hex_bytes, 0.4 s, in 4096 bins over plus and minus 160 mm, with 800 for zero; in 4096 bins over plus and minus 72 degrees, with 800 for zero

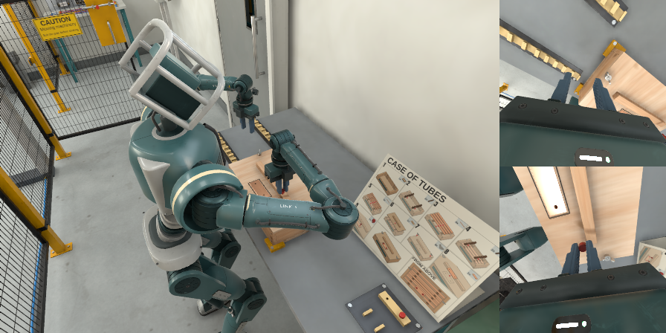R 52 773 754, 0 100 -1, 90 1 43, 14. L -69 749 1114, 0 100 2, 71 1 -70, 42. Base. Camera 941, -5 66 75, 100 8 0

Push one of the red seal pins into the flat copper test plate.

C9B6BC82E800800800EF68008008008008008009F1800800800
